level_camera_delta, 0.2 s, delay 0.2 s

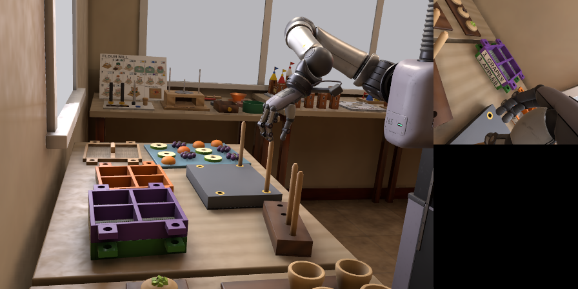R 157 236 1030, -3 100 0, -90 -3 -43, 25, tips 13 21 105, 20 58 105, 5 58 105, -8 34 53. Base. Camera 420, 2 25 97, 100 -7 0

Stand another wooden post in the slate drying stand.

R513490393501478498501t499500500i499499500m500500500r500500502 B500500500
